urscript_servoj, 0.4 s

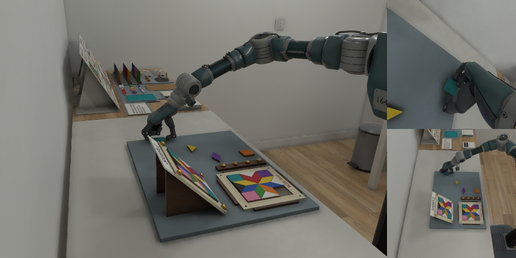R joints 85 70 -106 80 77 -33 23, 597 -449 831, 1 -1 -100, 100 -6 1, 27, tips 16 18 107, 17 76 107, 7 44 74, -10 40 66, -21 39 60. Torso joints 662. Base. Camera 831 564 1287, -31 -88 -37, -94 33 2
servoj([1.4754, 1.2298, -1.8537, 1.3910, 1.3417, -0.5716, 0.3941])
rq_move(183)
set_thumb([0.016, 0.018, 0.107])
set_index([0.017, 0.076, 0.107])
set_middle([0.007, 0.044, 0.074])
set_ring([-0.010, 0.040, 0.066])
set_little([-0.021, 0.039, 0.060])
set_torso([0.662])
set_base([0.000, 0.000, 0.0000])

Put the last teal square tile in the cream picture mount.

rq_move(202)
set_thumb([0.017, 0.023, 0.107])
set_index([0.017, 0.070, 0.108])
set_base([0.000, 0.000, -0.0001])
